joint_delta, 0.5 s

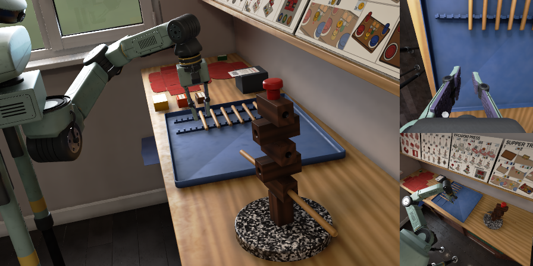R joints -66 107 66 113 68 103 45, 638 41 123, 7 2 -100, 99 -14 6, 24. Torso joints 587. Base. Camera 384 -1121 564, 19 90 -39, 96 -26 -13

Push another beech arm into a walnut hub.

R385466565419566464712500 T501 B500500500
